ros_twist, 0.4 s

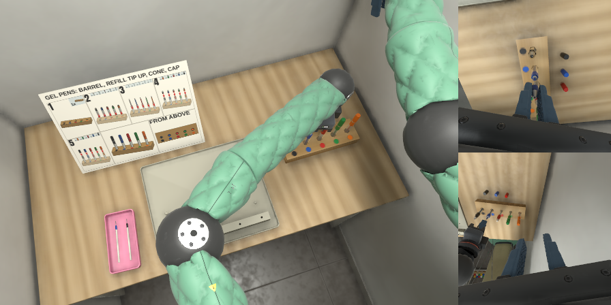R 993 -385 414, -30 -8 -95, 28 -96 0, 30. L 848 -185 167, 0 0 -100, 91 -42 0, 11. Base. Camera 534 220 1068, 34 -14 -93, -38 -92 0

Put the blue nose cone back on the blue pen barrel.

right_twist: {linear: {x: 0.000, y: 0.000, z: 0.000}, angular: {x: 0.00, y: 0.00, z: 0.00}}
right_gripper: {position: 0.030}
left_twist: {linear: {x: 0.001, y: -0.001, z: -0.035}, angular: {x: 0.00, y: 0.00, z: 0.00}}
left_gripper: {position: 0.008}
cmd_vel: {linear: {x: 0.000, y: 0.000}, angular: {z: 0.000}}
